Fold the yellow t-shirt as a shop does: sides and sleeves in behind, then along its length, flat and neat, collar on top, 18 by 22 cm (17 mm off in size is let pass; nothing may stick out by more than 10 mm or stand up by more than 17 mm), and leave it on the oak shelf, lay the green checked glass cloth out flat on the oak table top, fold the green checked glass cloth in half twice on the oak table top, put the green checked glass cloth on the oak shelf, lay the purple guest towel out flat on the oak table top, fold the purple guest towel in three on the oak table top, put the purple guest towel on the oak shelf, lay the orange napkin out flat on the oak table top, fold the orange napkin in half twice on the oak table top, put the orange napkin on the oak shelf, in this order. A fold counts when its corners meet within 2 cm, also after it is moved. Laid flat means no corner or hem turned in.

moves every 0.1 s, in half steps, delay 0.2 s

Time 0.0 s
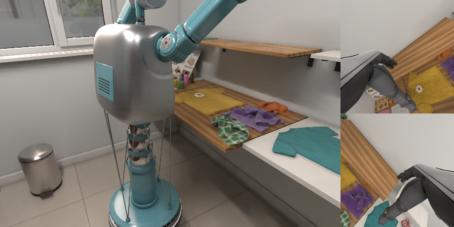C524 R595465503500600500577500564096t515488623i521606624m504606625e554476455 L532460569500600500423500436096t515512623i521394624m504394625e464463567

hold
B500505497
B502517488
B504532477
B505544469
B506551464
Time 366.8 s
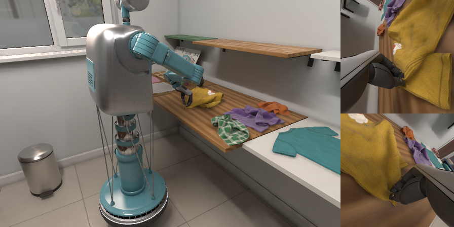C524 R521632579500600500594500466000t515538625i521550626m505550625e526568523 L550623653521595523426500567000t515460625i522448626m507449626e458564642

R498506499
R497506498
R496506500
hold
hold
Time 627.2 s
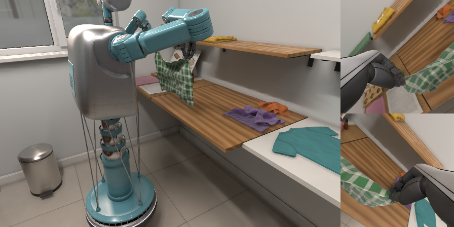C524 R519549541500600500587500550000t515537625i522550626m505549625e523507460 L474548620500600500413500450000t517461626i521448626m505460622e410534655

hold
hold
hold
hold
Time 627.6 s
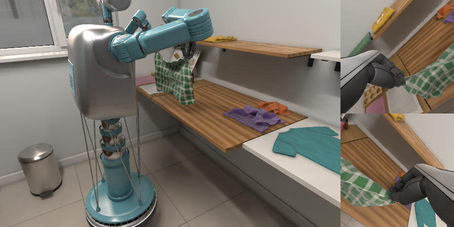C524 R519549541500600500587500550000t515537625i522550626m505549625e523507460 L474548620500600500413500450000t517461626i521448626m505460622e410534655

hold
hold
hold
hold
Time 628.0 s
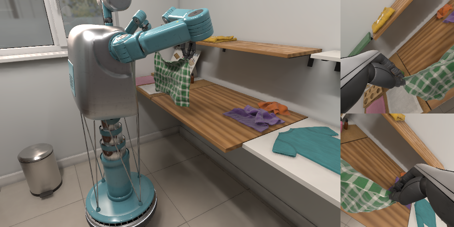C524 R519549541500600500587500550000t515537625i522550626m505549625e523507460 L474548620500600500413500450000t517461626i521448626m505460622e410534655

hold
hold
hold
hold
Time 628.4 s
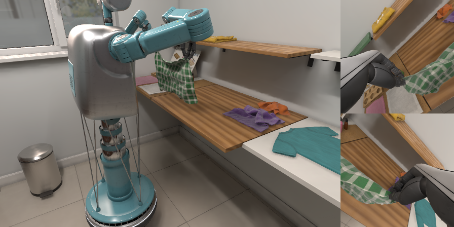C524 R519549541500600500587500550000t515537625i522550626m505549625e523507460 L474548620500600500413500450000t517461626i521448626m505460622e410534655

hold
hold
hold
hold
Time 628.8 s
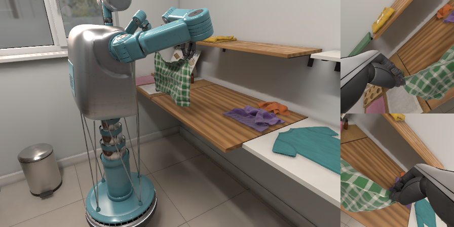C524 R519549541500600500587500550000t515537625i522550626m505549625e523507460 L474548620500600500413500450000t517461626i521448626m505460622e410534655

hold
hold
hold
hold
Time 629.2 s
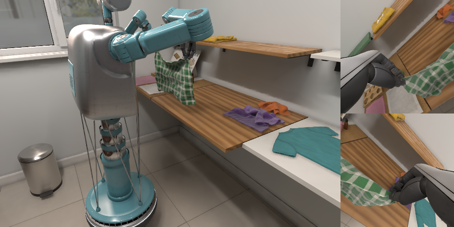C524 R519549541500600500587500550000t515537625i522550626m505549625e523507460 L474548620500600500413500450000t517461626i521448626m505460622e410534655

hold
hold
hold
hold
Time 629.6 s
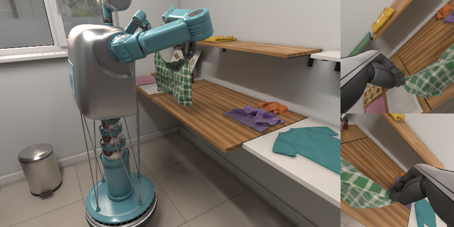C524 R519549541500600500587500550000t515537625i522550626m505549625e523507460 L474548620500600500413500450000t517461626i521448626m505460622e410534655

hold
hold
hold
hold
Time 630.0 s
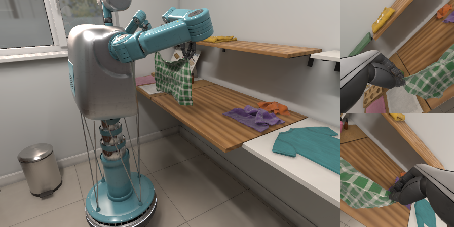C524 R519549541500600500587500550000t515537625i522550626m505549625e523507460 L474548620500600500413500450000t517461626i521448626m505460622e410534655

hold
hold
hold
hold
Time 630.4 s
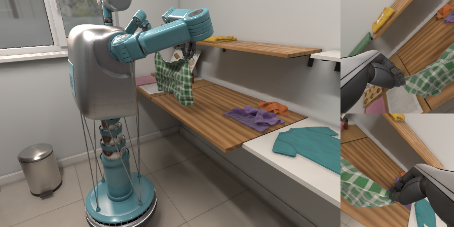C524 R519549541500600500587500550000t515537625i522550626m505549625e523507460 L474548620500600500413500450000t517461626i521448626m505460622e410534655

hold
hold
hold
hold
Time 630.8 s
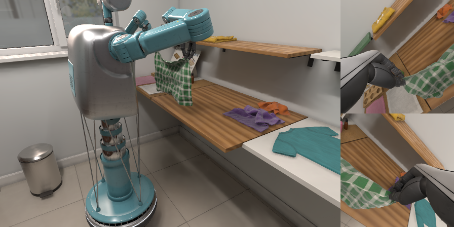C524 R519549541500600500587500550000t515537625i522550626m505549625e523507460 L474548620500600500413500450000t517461626i521448626m505460622e410534655

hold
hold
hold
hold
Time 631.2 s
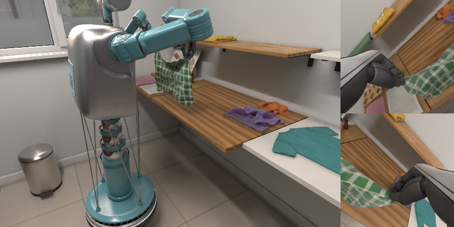C524 R519549541500600500587500550000t515537625i522550626m505549625e523507460 L474548620500600500413500450000t517461626i521448626m505460622e410534655

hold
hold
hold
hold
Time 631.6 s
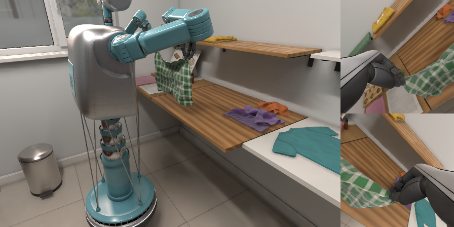C524 R519549541500600500587500550000t515537625i522550626m505549625e523507460 L474548620500600500413500450000t517461626i521448626m505460622e410534655

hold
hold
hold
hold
